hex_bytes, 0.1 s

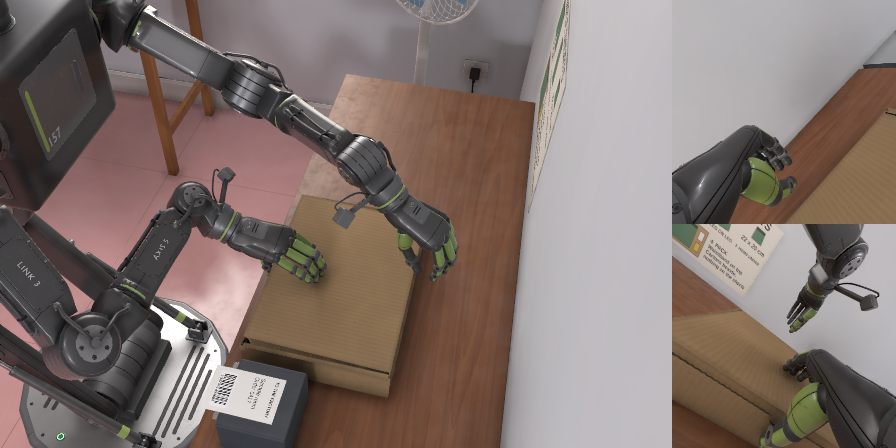R -73 981 799, 40 91 -9, 89 -41 -22, 90, tips 15 -6 124, 21 98 125, 4 100 125, -13 95 122, -28 96 107. L 154 927 752, 15 99 -8, -86 17 48, 15, tips 15 -32 124, 21 -62 126, 4 -62 126, -13 -63 122, -28 -65 109. Base. Camera 1041, 0 73 68, 100 0 0

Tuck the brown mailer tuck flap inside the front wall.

8087FA80580080080037F8017EC80C80180F7FF800800800800800800800800800800800800800800800D73800800800800800800800800800800800800800800800800800800
